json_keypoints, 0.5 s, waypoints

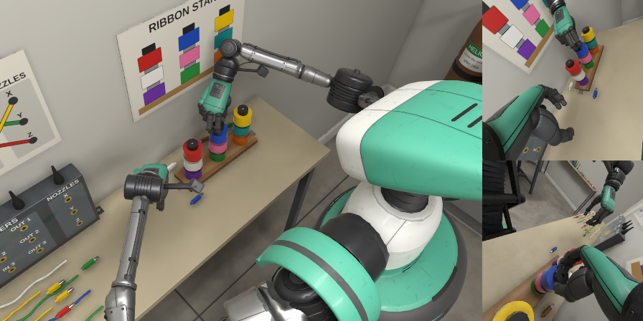R 542 -96 162, 0 -1 -100, -38 93 -1, 25, tips 15 27 124, 24 67 125, 6 68 125, -10 40 62, -21 39 57. L 452 184 188, 1 0 -100, -76 65 -1, 47, tips 15 -16 124, 24 -77 125, 6 -78 126, -10 -41 66, -21 -39 59. Base. Camera -38 485 1081, 39 -46 -80, -71 -70 7
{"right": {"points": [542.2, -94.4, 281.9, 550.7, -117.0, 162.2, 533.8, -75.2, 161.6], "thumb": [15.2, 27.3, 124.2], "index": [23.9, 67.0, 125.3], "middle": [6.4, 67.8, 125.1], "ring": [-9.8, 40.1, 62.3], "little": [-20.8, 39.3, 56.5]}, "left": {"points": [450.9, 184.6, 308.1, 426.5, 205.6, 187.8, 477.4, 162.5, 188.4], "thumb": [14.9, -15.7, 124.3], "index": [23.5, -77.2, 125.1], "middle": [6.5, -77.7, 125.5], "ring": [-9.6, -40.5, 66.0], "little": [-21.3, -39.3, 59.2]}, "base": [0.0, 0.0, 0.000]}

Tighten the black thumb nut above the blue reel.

{"right": {"points": [542.2, -94.6, 281.6, 532.9, -107.6, 161.7, 551.1, -83.7, 161.4], "thumb": [16.2, 35.6, 122.2], "index": [23.1, 61.3, 123.8], "middle": [6.1, 63.1, 123.6], "ring": [-9.8, 40.6, 58.3], "little": [-20.8, 39.9, 52.2]}, "left": {"points": [450.7, 184.4, 308.2, 426.4, 205.4, 187.9, 477.2, 162.4, 188.5], "thumb": [15.6, -15.7, 124.5], "index": [23.5, -77.1, 125.1], "middle": [6.5, -77.1, 125.2], "ring": [-9.7, -40.6, 66.2], "little": [-21.0, -39.0, 58.9]}, "base": [0.0, 0.1, 0.000]}
